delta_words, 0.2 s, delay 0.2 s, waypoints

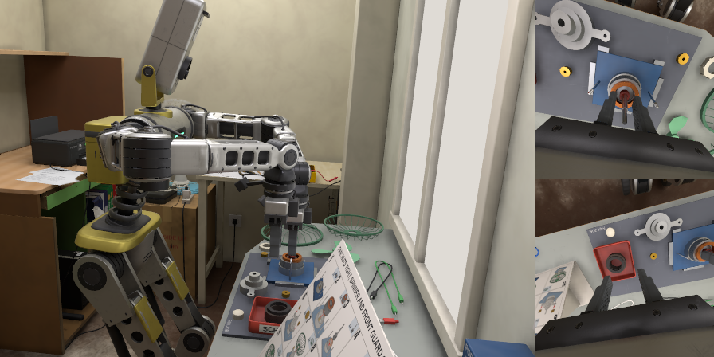R 35 404 976, 0 100 0, 10 0 99, 45. L 89 495 1192, 0 100 0, 11 0 99, 28. Base. Camera 579, 1 25 97, 100 -4 0

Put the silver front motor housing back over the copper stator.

R right 0 L up 24 tipaway 0 B500500500
